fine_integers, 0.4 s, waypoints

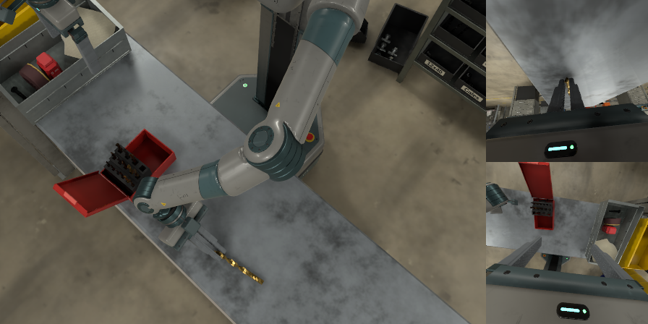R 594 -100 389, 0 0 -100, 0 -100 0, 128. L 660 381 20, -12 69 -72, -98 -18 -1, 12. Camera 789 582 1238, -28 -25 -93, -68 73 1
59429,-10013,38882,31405,-4,-22,12800,65992,38117,2006,-19431,16203,7844,1193

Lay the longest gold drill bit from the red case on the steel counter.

59427,-10059,38881,31410,-4,-13,12800,66048,38066,1587,-19432,16211,7853,2588
